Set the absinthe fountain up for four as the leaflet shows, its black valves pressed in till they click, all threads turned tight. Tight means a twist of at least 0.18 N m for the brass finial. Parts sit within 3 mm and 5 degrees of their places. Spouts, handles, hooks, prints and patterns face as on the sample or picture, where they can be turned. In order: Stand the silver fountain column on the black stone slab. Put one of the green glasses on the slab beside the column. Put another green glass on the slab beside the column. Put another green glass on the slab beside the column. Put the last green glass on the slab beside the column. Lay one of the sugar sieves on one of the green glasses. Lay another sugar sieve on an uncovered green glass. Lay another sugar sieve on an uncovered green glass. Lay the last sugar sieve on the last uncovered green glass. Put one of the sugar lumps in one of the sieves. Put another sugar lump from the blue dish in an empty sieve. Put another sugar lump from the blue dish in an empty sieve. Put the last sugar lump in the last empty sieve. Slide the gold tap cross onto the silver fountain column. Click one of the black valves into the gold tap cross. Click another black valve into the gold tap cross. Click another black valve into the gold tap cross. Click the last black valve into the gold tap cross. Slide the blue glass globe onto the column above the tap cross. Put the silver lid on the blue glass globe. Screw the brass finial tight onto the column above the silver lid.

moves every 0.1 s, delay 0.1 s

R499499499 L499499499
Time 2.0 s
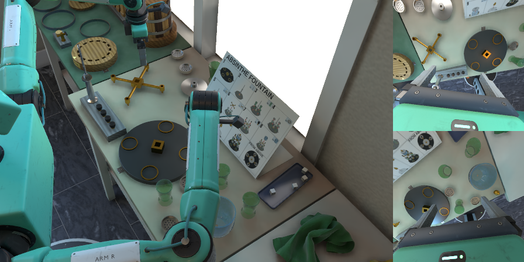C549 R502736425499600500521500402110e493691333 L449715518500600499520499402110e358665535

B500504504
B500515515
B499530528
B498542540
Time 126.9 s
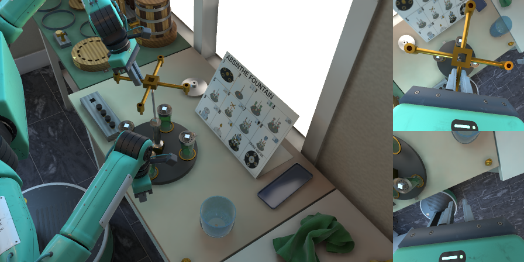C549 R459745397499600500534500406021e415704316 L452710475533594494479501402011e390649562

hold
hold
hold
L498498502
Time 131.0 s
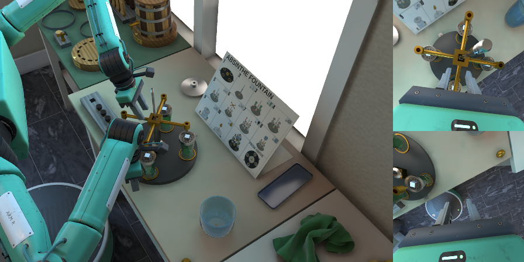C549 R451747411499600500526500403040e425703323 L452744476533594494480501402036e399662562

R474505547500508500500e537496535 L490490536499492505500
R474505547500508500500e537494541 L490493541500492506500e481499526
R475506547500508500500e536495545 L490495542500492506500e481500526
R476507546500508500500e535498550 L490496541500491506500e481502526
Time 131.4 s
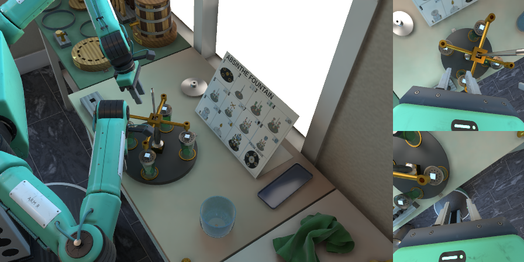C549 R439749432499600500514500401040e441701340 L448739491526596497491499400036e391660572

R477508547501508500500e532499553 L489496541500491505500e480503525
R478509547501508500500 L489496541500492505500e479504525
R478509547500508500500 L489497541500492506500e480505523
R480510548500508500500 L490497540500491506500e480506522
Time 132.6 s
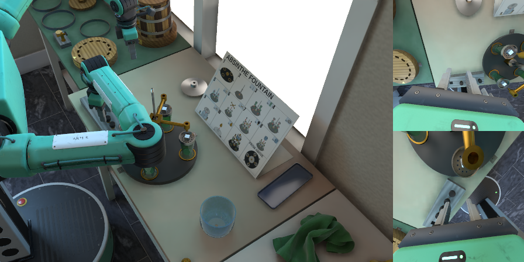C549 R415766494499600499478499402040e462706415 L436737545502600500530500405036e361666601

R495518518 L496508512
R498513507 L499508503
R500505501
hold
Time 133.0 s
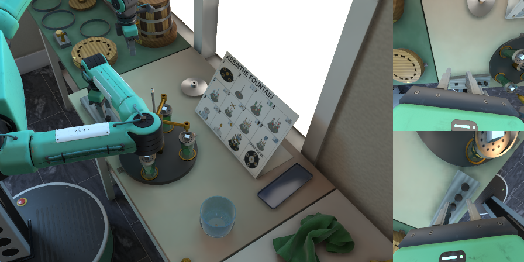C549 R412773504500600500475499403040e460710426 L434740552500600501532501405036e358669604

hold
hold
L499499499
R500499498
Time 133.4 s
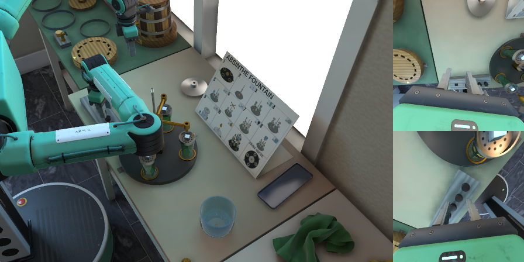C549 R412773504500600500476500403040e460710426 L434740552500600501532501405036e358669604

R500499497 L500499497
L501499497
R500499498
hold
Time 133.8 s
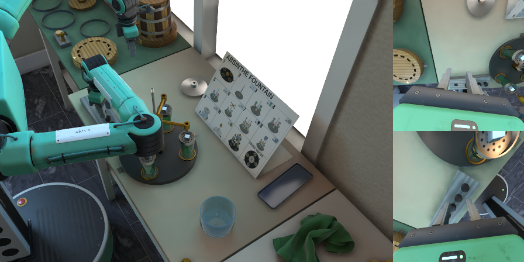C549 R412773504500600500476500403040e460710425 L435740551500600501532501405036e358669604

hold
R499507499
R499514499
R500519499
R500520499
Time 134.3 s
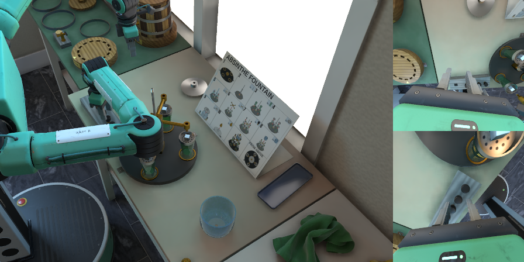C549 R412777504500600500476500403040e460712425 L435740551500600501532501405036e359669604

R499517499
R499512498
hold
R499501499
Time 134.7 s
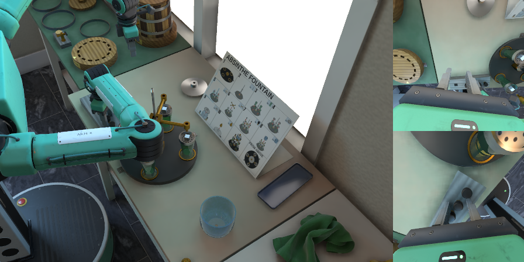C549 R412784504500600500476500403040e460717425 L435740551500600501532501405036e359669604

hold
R500499499500500501500 L499499499
R500499499
hold
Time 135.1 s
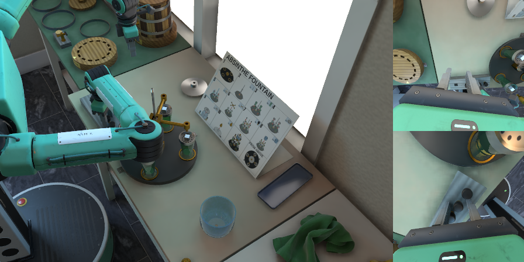C549 R412785504499600500476499403040e460717425 L435740551500600501532501405036e359669604

R499499499500500500471 L499499499500500500504
hold
hold
hold
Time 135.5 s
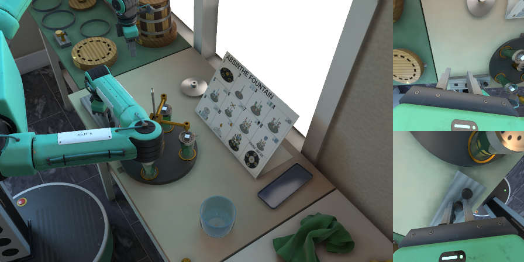C549 R412785504499600500476499403022e460717425 L435740551500600501532501405040e358669604

R500498499
R499490499
R500479499500499499500
R505469497500496499500
R511462495500493500500
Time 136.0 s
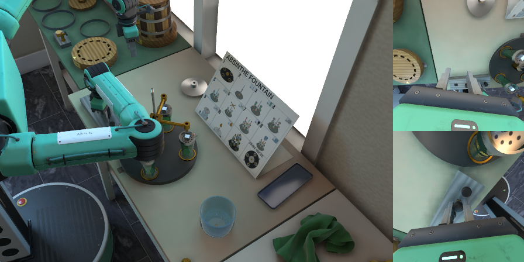C549 R412780504499600500476500403022e460714425 L435740551500600501532501405040e358669604

R520457493500490501500
R528455491500489500500
R532455491500489500500
R533456491500489500500 L499499498
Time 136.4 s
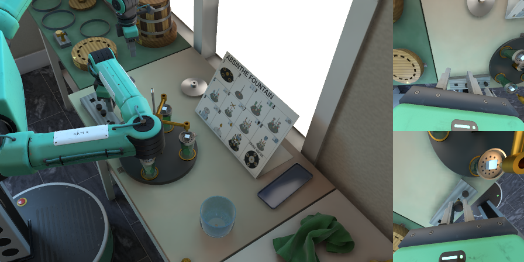C549 R421762502499600500490500401022e462704418 L435740551500600501532501405040e358669604

R533457490500489500500 L495502494500502500500
R534457490500489500500 L490506490500505500500
R535457489500489500500 L485511485500508500500e501501500
R535458489500489499500 L481515480500510500500
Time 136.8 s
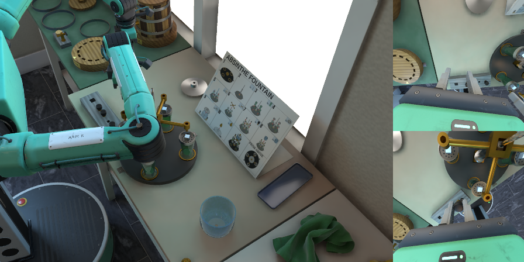C549 R436743498498600500507500400022e462695409 L433742549500600501529501404040e358670604

R536461487500489499500 L477518477500512500500
R538463486499488500500 L474519475500513500500
R541467483499488500500e496480485 L474520474500513500500
R543474479500489499500e494476481 L474521473500514500500
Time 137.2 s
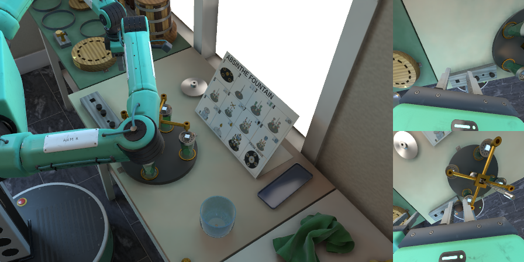C549 R453726493499600500524500403022e461688403 L423750540500600501512501401040e359672604

R544485474500489499500e496489479 L473521474500514500500e512504496
R543498471500489500500e499504479 L474521474500513500500e514504494
R539515469500489500500 L475521474500513500500e517505493
R534527469500489499500 L475522475500513500500
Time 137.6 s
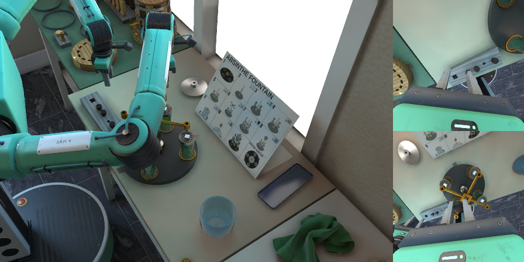C549 R473720483499600499541500409022e460683393 L412759529500600501491501400040e364673603

R529532471500491499500 L478521479500511500500
R525531474500494500500 L482520483500509500500
R516527483500497500500 L489517490
R507521492500499499500 L494513495
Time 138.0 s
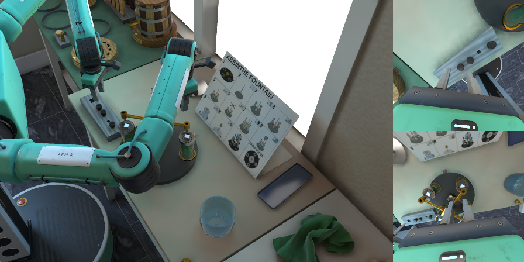C549 R487733471499600499553500415022e460692383 L403769519500600501474501403040e372677599

R501511497 L497507499499500500500
R499502499
R499499500
L500499500
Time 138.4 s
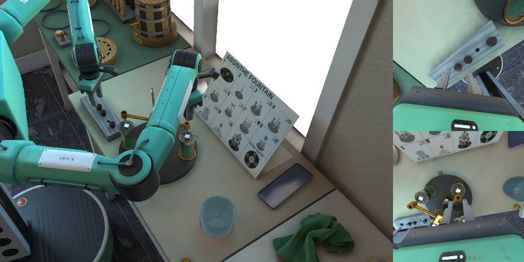C549 R489739468499600499553500415022e460695381 L401773518500600500473500404040e374679599

hold
hold
hold
R498499501 L499500501
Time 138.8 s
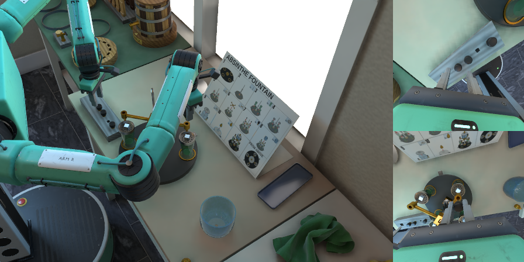C549 R489739468499600499553500415022e460695381 L402773518500600500473500404040e374679599

hold
hold
hold
R499503499 L499504499
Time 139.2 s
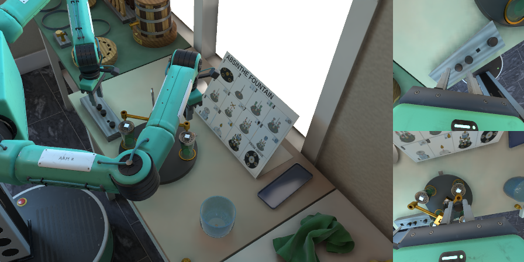C549 R489739469499600499553500415022e460695381 L402773519500600500473500404040e374679599

R498508499 L499509499
R499509499 L499514499
R499507500 L499516500e507508497
R499505500 L499515500
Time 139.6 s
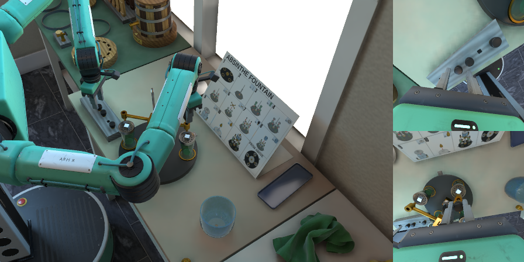C549 R489743469499600499553500415022e460696381 L402778518500600500473500404040e376682599

R499504500500500501500 L499513500
R500505499501500504500 L499510499
R500506499502500506500 L499508499
R501506499502500507500
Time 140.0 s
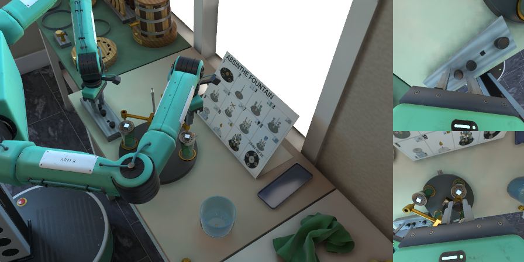C549 R489745469495600500553503415022e461698381 L402783518500600500473500404040e378685598

R501507499501500507500
R502508499501500505500
R502509499501500504500
R501511499501500503500
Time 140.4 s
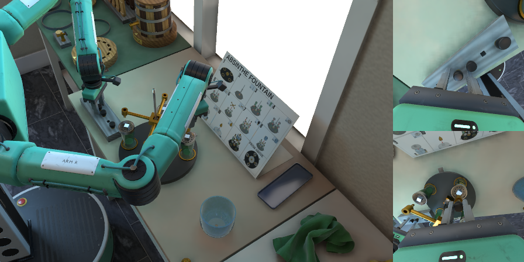C549 R490748468487599502553509415022e461701382 L402784518500600500473500404040e378686598

R499512500500500502500
R497511500
R497512500
R497513500
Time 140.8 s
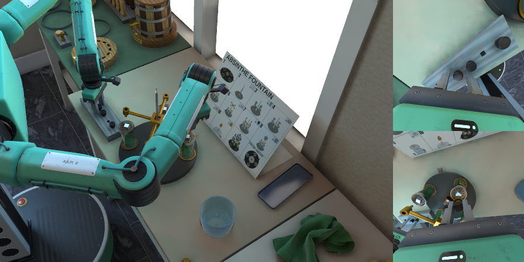C549 R491750468485599503552511415022e461702382 L401784518500600500473500404040e378686598

R496510500 L500500500
R495502501499500498500
R492495501498500494500
R492489501497499490500
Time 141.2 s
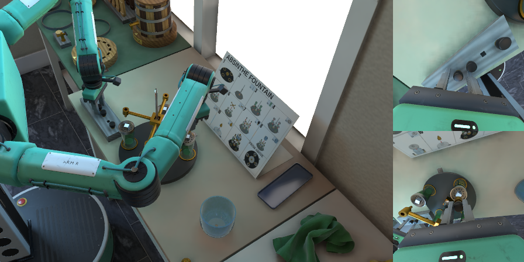C549 R490750468486599502552509415022e461703382 L402784518500600500473500404040e378686598

R494486501497499489500
R497490500499500493500
R498496500
hold
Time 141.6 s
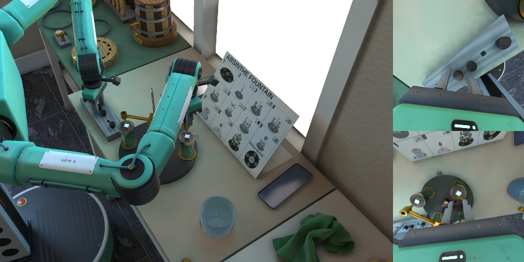C549 R489747469499600499554500416022e461699381 L401784518500600500473500404040e378686598

hold
hold
R498498500500500500519 L499499500500500500471
hold
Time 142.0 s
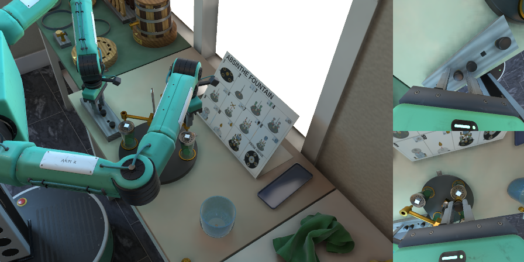C549 R489747469499600499554500416022e461699381 L402784518500600500473500404038e378686598

R499499500
hold
R499498499 L499499500
R499490499 L499494500
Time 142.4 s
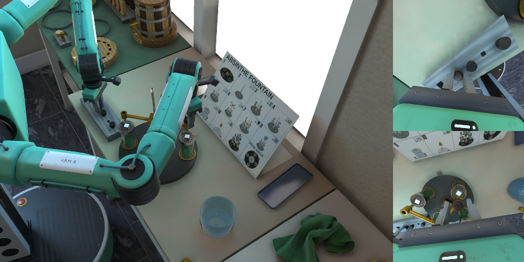C549 R489747469499600499553500416041e461699381 L402784518500600500473500404022e378686598

R498481499e499489501 L499489499
R495474498500501499500 L499484499
R489470495500502499500 L501480500
R477470489501504498500 L508477501
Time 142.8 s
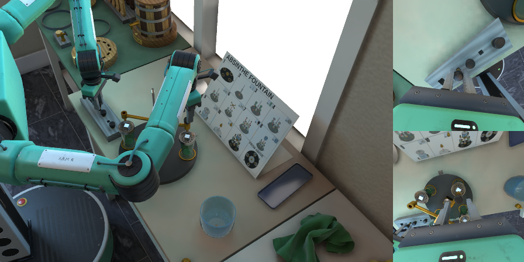C549 R487738468500600500553500415041e460695380 L402779518500600500473500404022e377683598

R466471482501505498500 L516477502
R459473478501505498500 L523478502e499487496
R457475478501505498500 L527480503
R457477478500505498500 L530481503
